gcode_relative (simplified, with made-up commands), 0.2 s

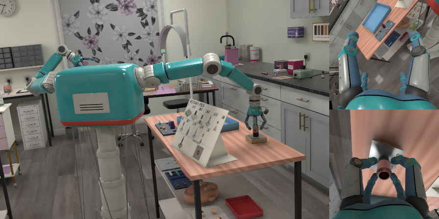R 200 -797 76, 0 -1 -100, 7 100 -1, 44, tips 0 -29 123, 29 0 123, 0 29 123, -29 0 123. L 389 222 433, 9 -76 -64, -96 -23 14, 126, tips 0 73 123, 73 0 123, 0 -73 123, -73 0 123. Base. Camera -1762 -783 658, 95 24 -22, 22 -97 -9

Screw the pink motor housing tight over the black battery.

T1 G91 G1 X0.1 Y1.0 Z0.7 A0.1 B0.0 C22.9 S44.4
